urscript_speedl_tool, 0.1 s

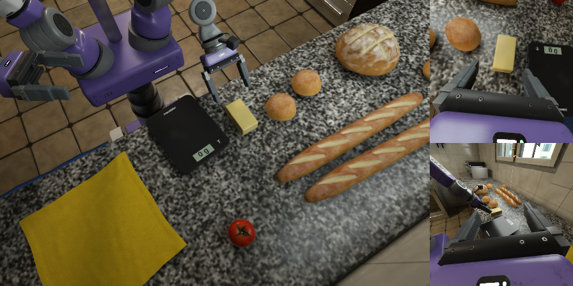R -318 438 361, 99 13 3, 6 -23 -97, 94. L 23 654 470, 34 74 -58, -86 0 -50, 94. Camera 724, -4 91 42, 100 4 0

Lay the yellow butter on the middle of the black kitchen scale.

speedl(in_tool([0.000, 0.000, 0.000, 0.00, 0.00, 0.00]), a=5) # right
rq_move(0) # right
speedl(in_tool([-0.001, 0.003, 0.112, 0.00, 0.00, 0.00]), a=5) # left
rq_move(0) # left
